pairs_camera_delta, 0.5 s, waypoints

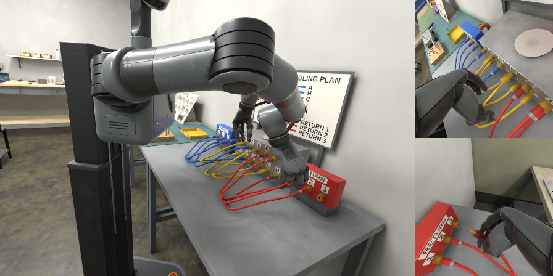R 290 130 672, 24 70 68, 32 60 -73, 9, tips 17 37 122, 25 63 124, 6 62 124, -14 43 57. L 170 3 913, 7 100 -4, 36 -6 -93, 48, tips 17 -15 124, 26 -79 125, 6 -79 124, -13 -40 66. Base. Camera 1279, 8 -95 -30

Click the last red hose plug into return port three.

R: position x=+18 y=+26 z=-14 rotation rx=-12.7 ry=-8.5 rz=+3.6 grip=-9 thumb thumb_x=+4 thumb_y=+28 thumb_z=-13 index index_x=-1 index_y=-16 index_z=-6 middle middle_x=+0 middle_y=-14 middle_z=-7 ring ring_x=+0 ring_y=+0 ring_z=+0 | L: position x=-46 y=-45 z=+67 rotation rx=-19.5 ry=+8.4 rz=-2.8 grip=-1 thumb thumb_x=+0 thumb_y=+0 thumb_z=+0 index index_x=+0 index_y=+0 index_z=+0 middle middle_x=+0 middle_y=+0 middle_z=+0 ring ring_x=+0 ring_y=+0 ring_z=+0 | base forward=+0 left=+0 turn_left=+0.0
